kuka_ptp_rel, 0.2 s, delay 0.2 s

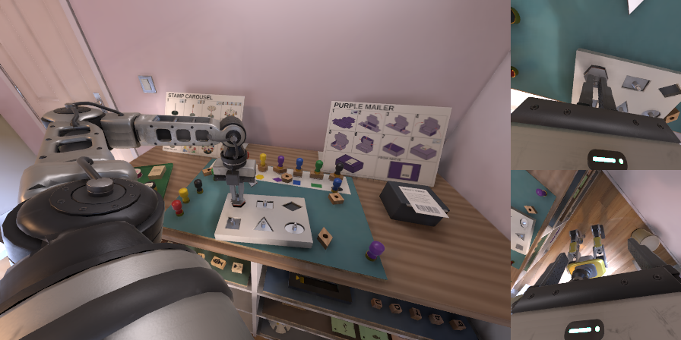R joints 155 39 -109 102 -37 104 -119, 301 -160 394, 0 0 -100, 0 -100 0, 110. L joints 69 96 -75 124 -92 84 -107, 304 398 70, 0 0 -100, 69 -72 0, 11. Torso joints 406. Base. Head 50 35. Camera 97 67 437, 53 63 -57, 76 -64 0

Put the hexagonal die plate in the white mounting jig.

L: PTP_REL {A1 -0.56, A2 -0.22, A3 -0.44, A4 -0.12, A5 -0.58, A6 -0.81, A7 0.14}
L: GRIP(0.0)
